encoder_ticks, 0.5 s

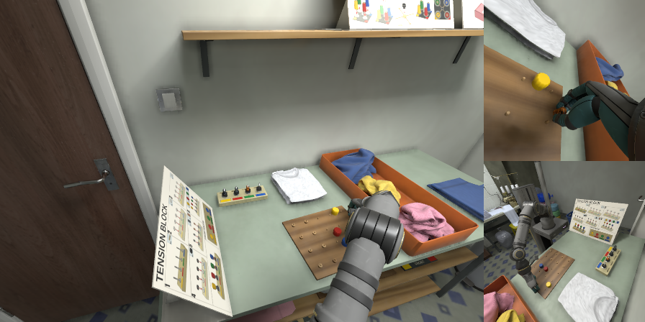R joints 52 54 -7 66 44 35 -62, 450 -461 825, 0 0 -100, 91 -40 0, 8, tips 13 29 105, 20 50 105, 5 49 106. Torso joints 490. Base. Camera 25 134 1482, 80 -22 -56, -27 -96 0
2638,2663,1968,2799,2551,2442,1342,8,13,29,105,20,50,105,5,49,106,490,0,0,2048

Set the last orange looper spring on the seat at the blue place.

2605,2589,1931,2788,2508,2519,1415,0,13,36,103,19,48,104,5,44,104,490,0,0,2048
